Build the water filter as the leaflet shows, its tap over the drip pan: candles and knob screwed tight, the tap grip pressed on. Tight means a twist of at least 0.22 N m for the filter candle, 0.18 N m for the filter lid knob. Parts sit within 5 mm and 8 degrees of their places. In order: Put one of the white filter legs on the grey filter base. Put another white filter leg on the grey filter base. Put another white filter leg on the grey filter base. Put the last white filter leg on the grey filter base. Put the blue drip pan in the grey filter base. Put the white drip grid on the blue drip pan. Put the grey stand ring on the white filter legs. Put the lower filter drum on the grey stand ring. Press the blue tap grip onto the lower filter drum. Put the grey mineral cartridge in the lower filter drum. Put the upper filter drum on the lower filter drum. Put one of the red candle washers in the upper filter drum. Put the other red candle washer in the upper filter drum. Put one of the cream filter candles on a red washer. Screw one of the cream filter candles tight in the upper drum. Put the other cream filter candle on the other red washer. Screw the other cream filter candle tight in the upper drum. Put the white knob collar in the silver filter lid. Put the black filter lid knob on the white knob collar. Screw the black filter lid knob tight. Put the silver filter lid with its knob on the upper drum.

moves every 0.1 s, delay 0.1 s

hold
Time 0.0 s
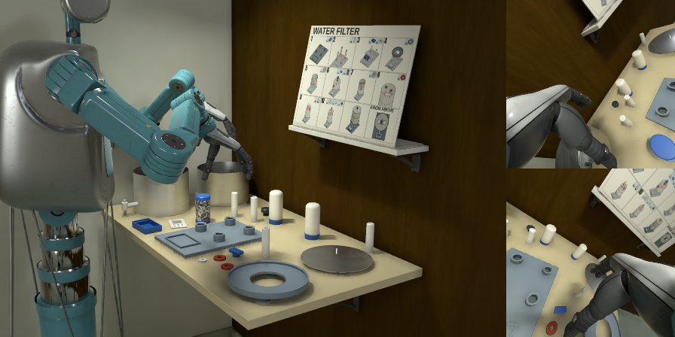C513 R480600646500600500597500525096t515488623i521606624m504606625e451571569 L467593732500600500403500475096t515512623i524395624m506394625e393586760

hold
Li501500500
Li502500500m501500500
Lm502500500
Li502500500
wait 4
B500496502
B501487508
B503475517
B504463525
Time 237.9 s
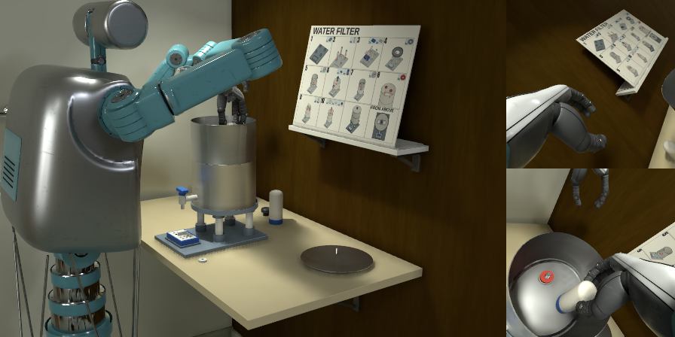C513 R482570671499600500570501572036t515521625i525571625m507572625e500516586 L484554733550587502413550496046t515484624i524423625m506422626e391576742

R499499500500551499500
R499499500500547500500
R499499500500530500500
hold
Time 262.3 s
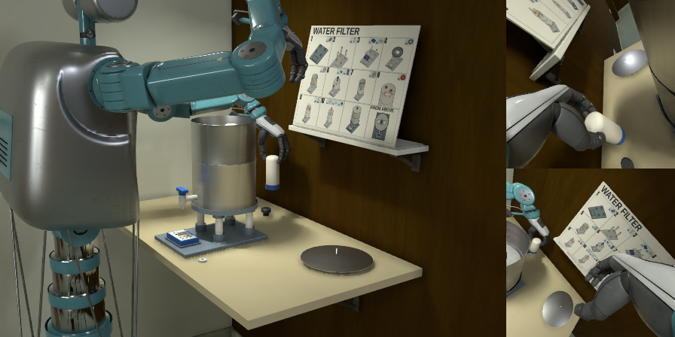C513 R519532629500600500573500568047t515516625i524577625m506578625e501521550 L513603720500600501408500539036t515479624i524428626m507428626e426559708

L481456505499486500500
L487449494500488500500
L491446487500489500500
L493445485500489500500e503483507
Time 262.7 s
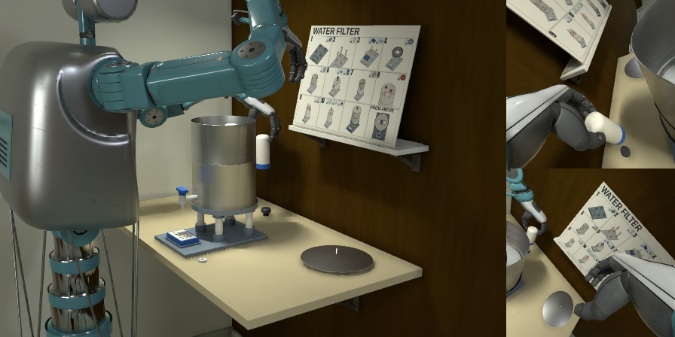C513 R519533629500600500573501568047t515516625i524577625m506578625e501521550 L505584720501600501402500520036t515479624i524428626m507428626e418564715

L493445484500489500500e502473513
L493447484500490500500e501466516
L493447485499490500500e503463512
L493447485499490500500e504462508
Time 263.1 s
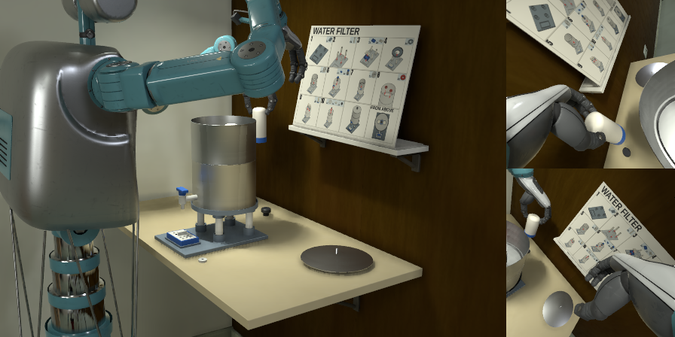C513 R519532629500600500573500568047t515516625i524577625m506578625e501521550 L502562714501600501400501504036t515479624i524428626m507428626e418554720

L489448483499489500500e505464504
L484451480499488500500e503465503
L476460476500487500500e498473505
L466472473500486500500e492476510
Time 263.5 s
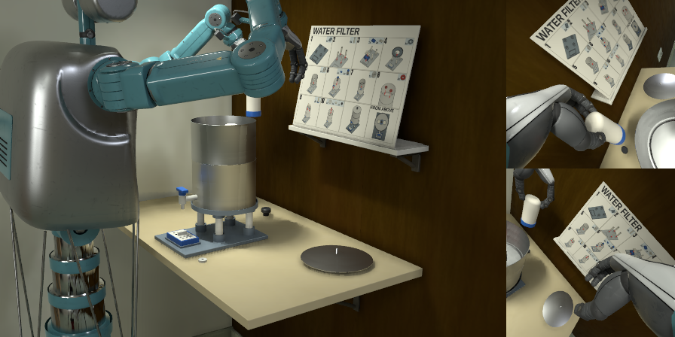C513 R519532629500600500573501568047t515516625i524577625m506578625e501521550 L497540706501600501401501487036t515479624i524428626m507428626e420539723

L459486472499486500500e486479515
L455496472499486501500e483479516
L456508474499487501500e482481515
L461517477500489501500e482483514
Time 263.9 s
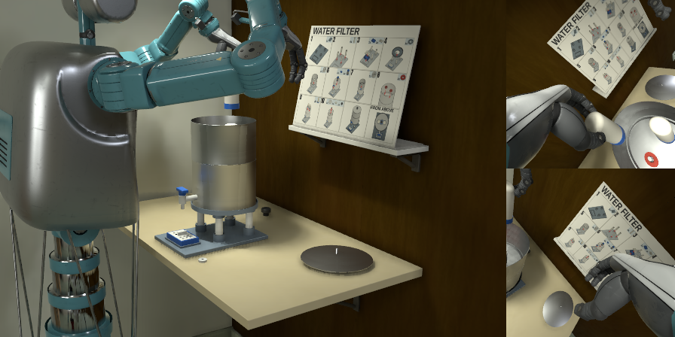C513 R519533629500600500573501568047t515516625i524577625m506578625e501521550 L479536694501600501406501467036t515479624i524428626m507428626e415530728

L474526484500493501500e484489512
L488531493499497501500e485495511
L497528498e487496509
L500522500e491494505
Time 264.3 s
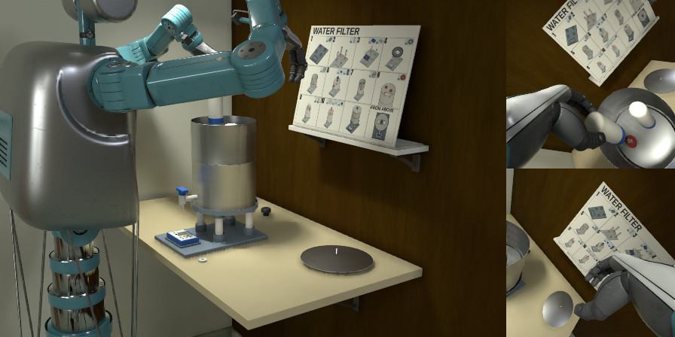C513 R519532629500600500573500568047t515516625i524577625m506578625e501521550 L470547688501600501409501459036t515479624i524428626m507428626e408525733

L500512499e495497503
L500504500e498499501
Le499500501
hold
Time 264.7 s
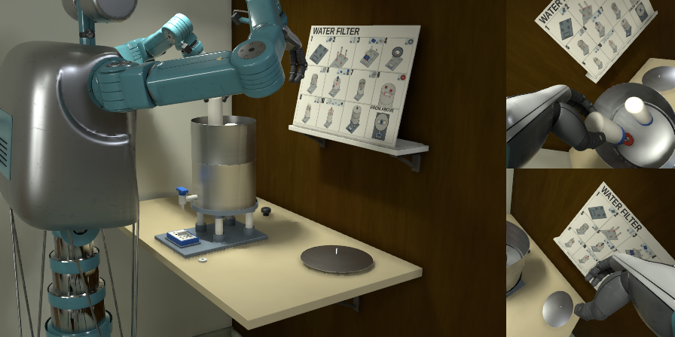C513 R519532629500600500573500568047t515516625i524577625m506578625e501521550 L470552688500600500409501459036t515479624i524428626m507428626e405524735

hold
hold
hold
L502510500
L503520500
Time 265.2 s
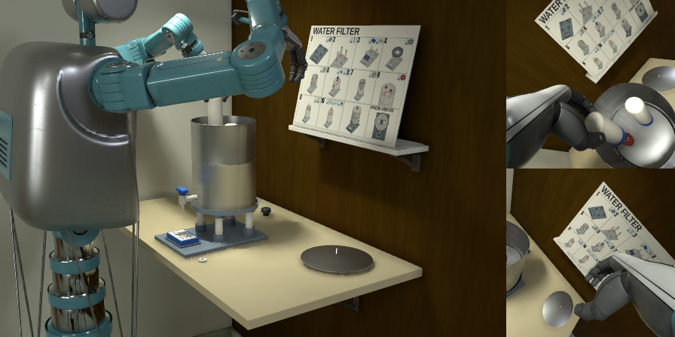C513 R519532629500600500573500568047t515516625i524577625m506578625e501521550 L470552688500600500409500459036t515479624i524428626m507428626e405524735

L502525501
L501524501
L500524500
L500522500
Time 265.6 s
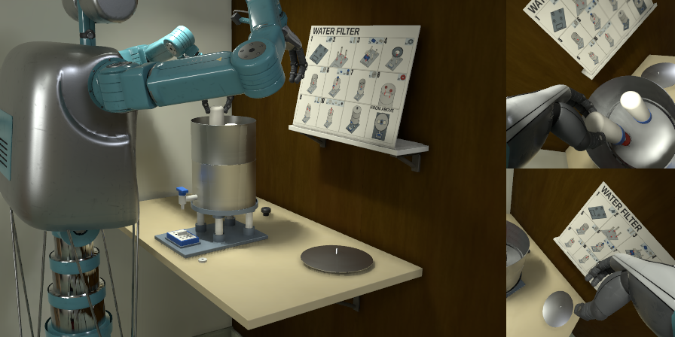C513 R519533629500600500573501568047t515516625i524577625m506578625e501521550 L471561688500600500409500459036t515479624i524428626m507428626e405529736

L500518500
L500513500
L500507500
hold
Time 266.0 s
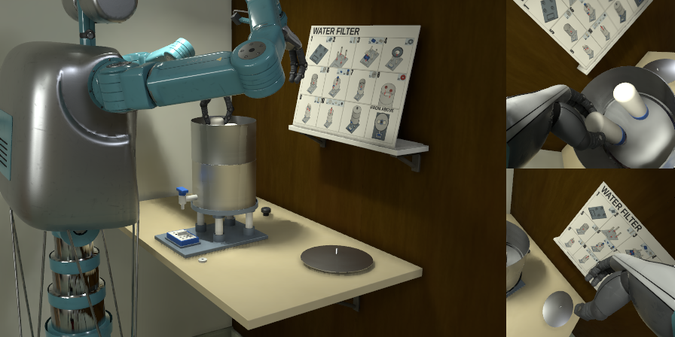C513 R519532629500600500573500568047t515516625i524577625m506578625e501521550 L471569688500600500409500459036t515479624i524428626m507428626e404534736

hold
L501501500500508500500t500483496i500508498m499508497e495498502
L500502499500518501500
L500502499500534501500t501482496
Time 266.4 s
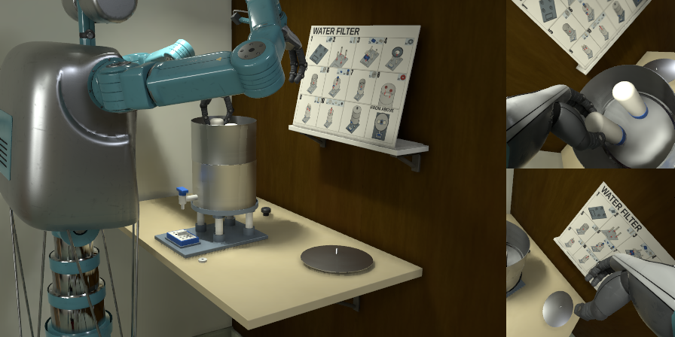C513 R519532629500600500573500568047t515516625i524577625m506578625e501521550 L471569688500600500407500463036t515479624i524428625m506428625e403534737

L500502499500548500500
L500502499500554500500
L499502499500554500500
L500501499500554500500
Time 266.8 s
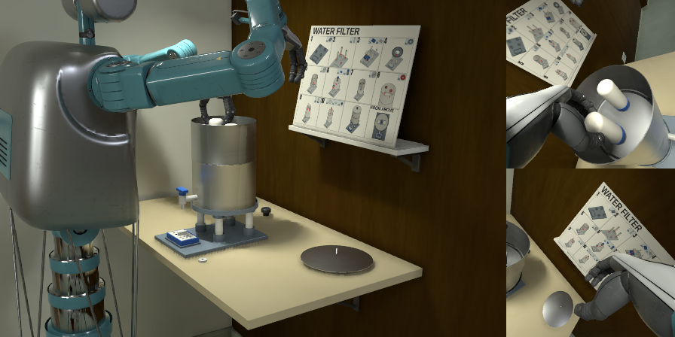C513 R519532629500600500573500568047t515516625i524577625m506578625e501521550 L471570688499600501403499523036t514479624i524428625m506428625e394536741

L500501499499554500500
L499502498499555500500
L499501498500556500500
L499501498500557500500e537499477
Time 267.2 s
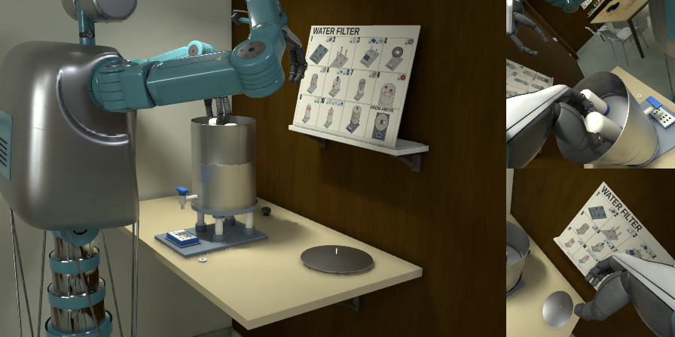C513 R519532629500600500573500568047t515516625i524577625m506578625e501521550 L471570688501600501448499585036t514479624i524428625m506428625e398540739

L499501498500557501500
L498501499500557501500
L498501499500556501500e537482467
L499501499500539501500e524480477
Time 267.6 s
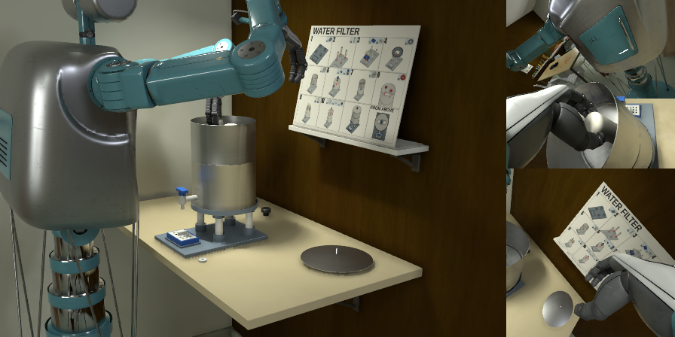C513 R519532629500600500573500568047t515516625i524577625m506578625e501521550 L470570688501600501527499596036t514479624i524428625m506428625e415539728

hold
L498501499500504500500
hold
L499501499
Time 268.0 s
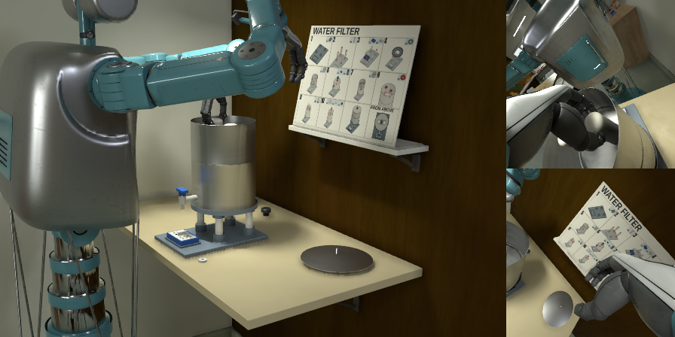C513 R519533629500600500573501568047t515516625i524577625m506578625e501521550 L470570688501600500558499582036t515479624i524429625m506428625e421534722

Lt502488498i499505499m500505499
Lt500497500i500501500m500501500e500497500
Lt500501500i500499500m500499500
Lt500501500i500498500m500498500e499495501
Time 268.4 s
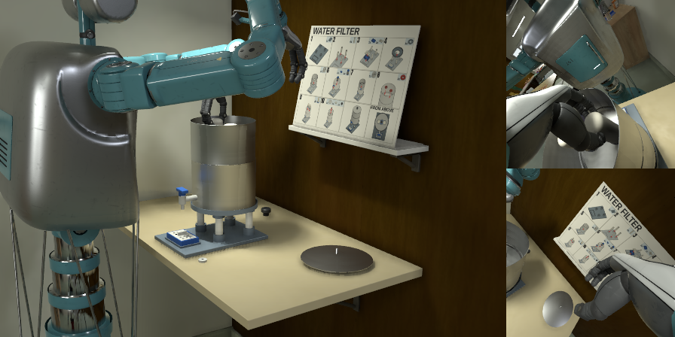C513 R519532629500600500573500568047t515516625i524577625m506578625e501521550 L470570688501600500558499581037t515480624i524428625m506428625e421533722

Lt500501500i500497500m500497500
Lt500501500i500497500m500497500
L500500500500494500500t500502500i500497500m500497500
L501499500500476500500e485500516
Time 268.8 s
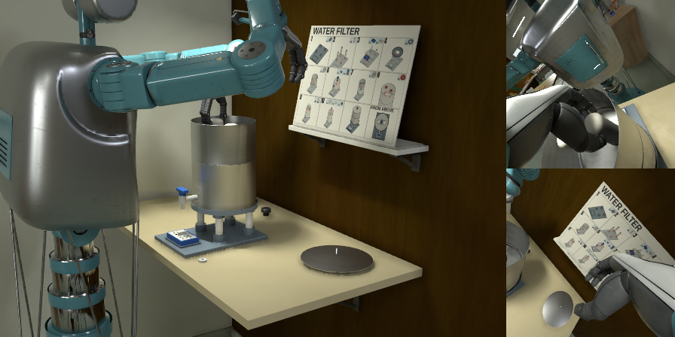C513 R519533629500600500573501568047t515516625i524577625m506578625e501521550 L470570688501600500558499581043t514483624i524426625m506425625e420532722

L501499500500459500500
L500498502499452500500
L500498502499450500500t501499500i500499500m500499500
L501498501499450500500
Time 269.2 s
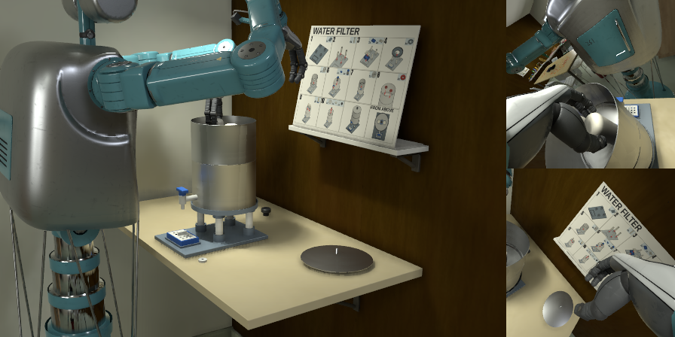C513 R519532629500600500573500568047t515516625i524577625m506578625e501521550 L470570688501600501512499599046t514485624i524424625m506424625e410533732

L500499500499450500500
L500500500499450499500m501500500
L500500500499451499500m501500500e473483512
L500499499499452499500
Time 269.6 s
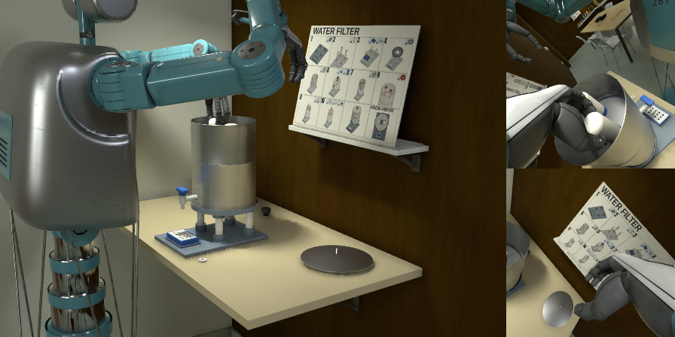C513 R519532629500600500573500568047t515516625i524577625m506578625e501521550 L470569689500600501442499582046t515484624i524423625m506423625e396531741

L500499499499452499500
L500500499499453499500
L500500500500453500500
L500499500500452500500
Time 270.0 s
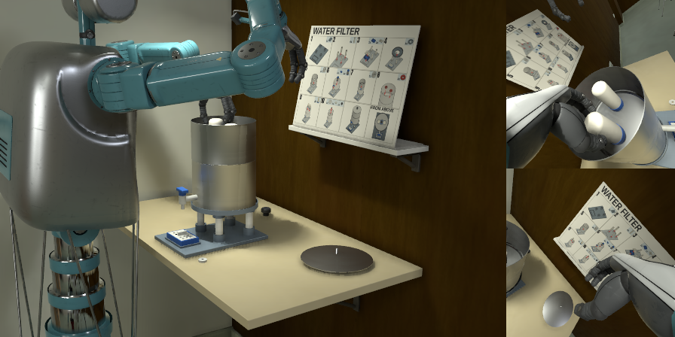C513 R519532629500600500573501568047t515516625i524577625m506578625e501521550 L470570688500600501403500525046t515484624i524423625m507423625e391524742

L501499500500450499500
L501500500500450499500e535486477
L500500499500453500500e535483474
L500499500500470500500
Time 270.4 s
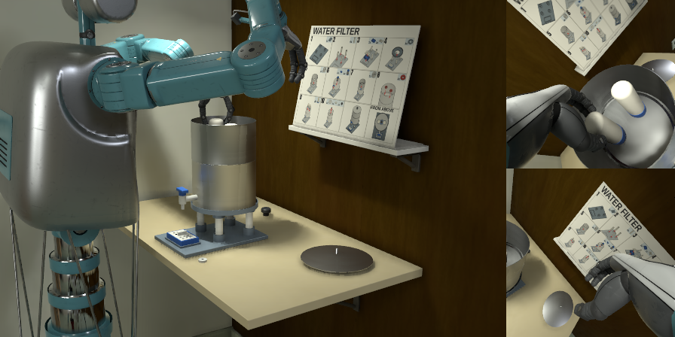C513 R519532629500600500573501568047t515516625i524577625m506578625e501521550 L470569688500600500410500455046t515484624i524423625m507423625e402519735

L500500500
hold
hold
Lt500497500i499503500m500503500
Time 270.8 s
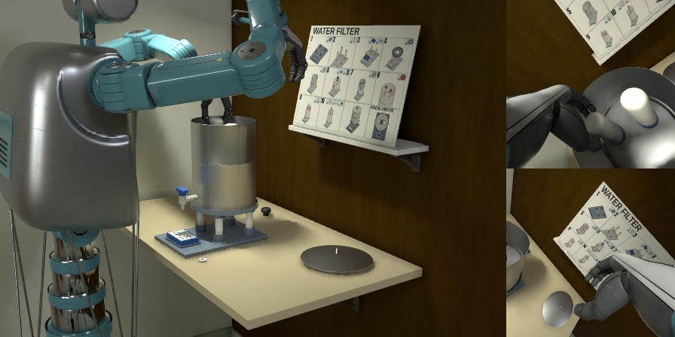C513 R519532629500600500573501568047t515516625i524577625m506578625e501521550 L470569688501600500425501434046t515484624i524423625m507423625e408516731

Lt500495500i499505500m500505500
Lt500495500
Lt500495500i500504500m500505500
Lt500498500i500501500m500501500
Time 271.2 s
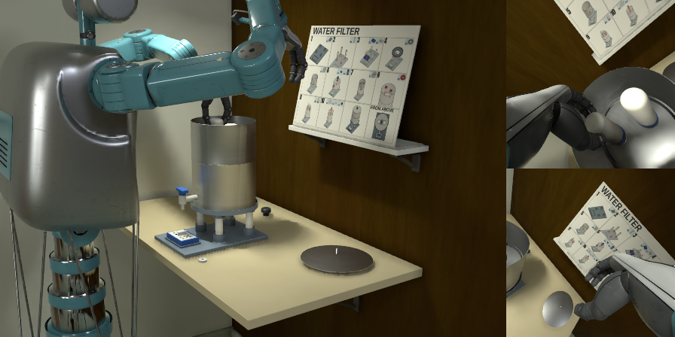C513 R519532629500600500573500568047t515516625i524577625m506578625e501521550 L470569688501600500425501434039t515480624i524426625m507426625e408516731

L500500500500503500500t501491498i500504499m500504498
L500501500500520500500t501484496i499507498m499507497e485500510
L500501500500538500500t501482496i499509498m499509497
L499500500500548500500t501482496
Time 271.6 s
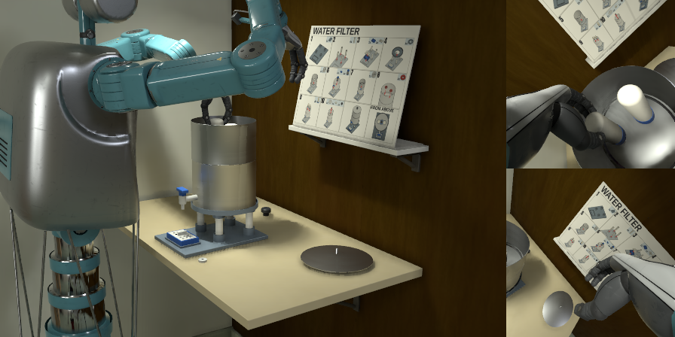C513 R519532629500600500573500568047t515516625i524577625m506578625e501521550 L471569688500600500414500450036t515479624i524427625m506427625e406516733

L499500500500549500500i499509499m500509498
L500500500500549500500
L500500500500548500500
L500500500500547500500
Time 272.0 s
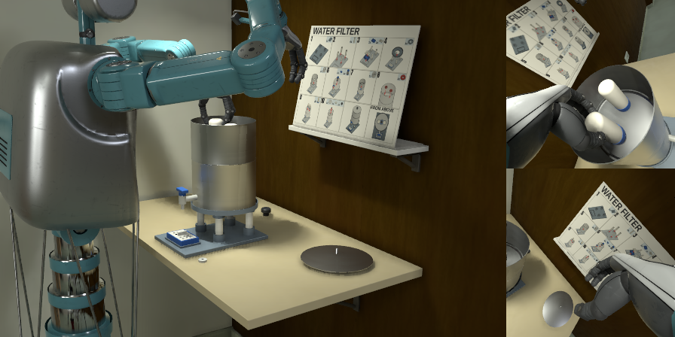C513 R519533629500600500573500568047t515516625i524577625m506578625e501521550 L470569688500600501402500519036t516478624i523427625m506427625e393521741

L500500500500547500500
L500500500500548500500
L500500500500549500500
L500500500501550500500
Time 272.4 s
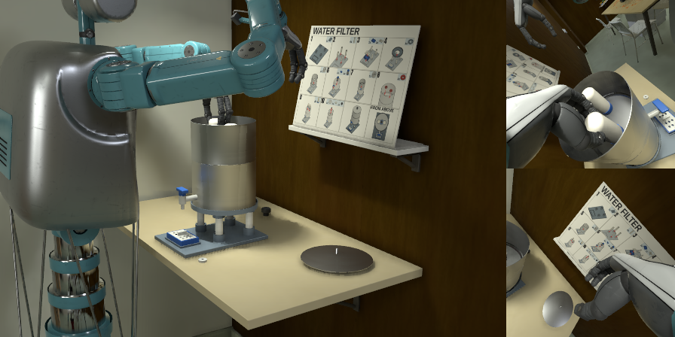C513 R519532629500600500573500568047t515516625i524577625m506578625e501521550 L470569688500600500437500577036t516478624i523428625m506428625e393528742

L500500499501550500500e536507481
L500500499501550501500
L500500499501550501500
L500500499501550500500t499483496e538497468
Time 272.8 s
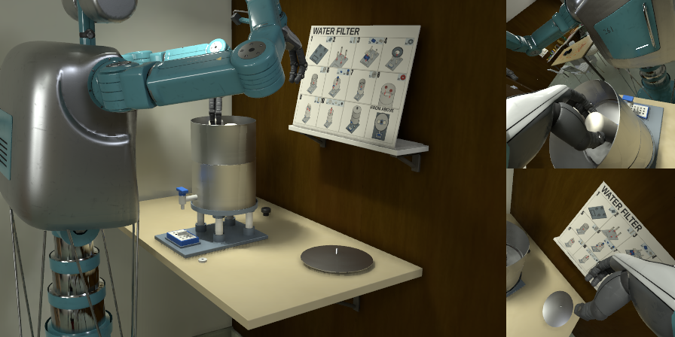C513 R519533629500600500573501568047t515516625i524577625m506578625e501521550 L470569688500600500504500600036t516479624i523428625m506428625e407532734

L499500499501549500500
L499499500501534500500
L500499500501514500500
hold
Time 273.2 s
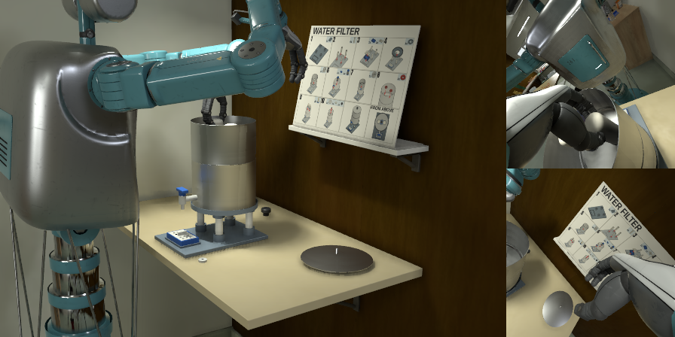C513 R519533629500600500573501568047t515516625i524577625m506578625e501521550 L470569688500600499558501582036t515479624i523428625m506428625e420531722

hold
hold
Lt500490498i500504499m500504499
Lt500499500i500501500m500501500
